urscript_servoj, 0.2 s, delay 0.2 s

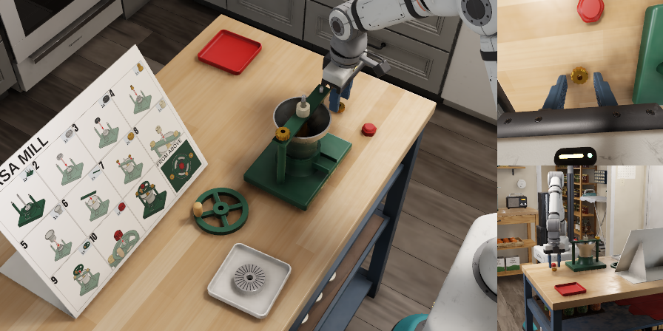R joints 23 28 106 0 46 -20, 535 -203 34, 1 0 -100, 6 100 0, 39. Torso joints 442. Base. Camera 142 834 1116, 33 -55 -77, -86 -52 0
servoj([0.4052, 0.4912, 1.8459, 0.0022, 0.7965, -0.3426])
rq_move(165)
set_torso([0.442])
set_base([0.000, 0.000, 0.0000])

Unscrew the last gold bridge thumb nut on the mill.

servoj([0.3728, 0.3398, 1.7482, 0.0050, 1.0487, 0.3027])
